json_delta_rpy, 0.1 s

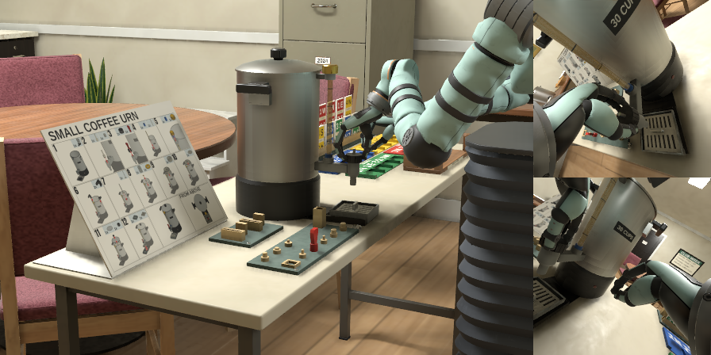R 451 -95 132, 38 38 -84, 86 18 48, 0, tips 12 40 103, 21 40 101, 2 41 102. L 430 40 147, 0 0 -100, -79 -61 0, 33, tips 14 -17 105, 21 -62 106, 6 -63 106. Base. Camera -286 1744 548, 47 -85 -24, -88 -48 0

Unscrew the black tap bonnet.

{"right": {"position": {"x": 0.1, "y": 0.3, "z": 0.0}}, "left": {"position": {"x": -0.2, "y": 0.4, "z": -0.2}, "rotation": {"roll": 0.1, "pitch": -0.1, "yaw": -11.5}, "grip": 0.46, "thumb": {"thumb_x": 0.0, "thumb_y": 2.4, "thumb_z": 0.0}, "index": {"index_x": 0.0, "index_y": -1.6, "index_z": 0.1}, "middle": {"middle_x": -0.1, "middle_y": -2.1, "middle_z": 0.1}}}
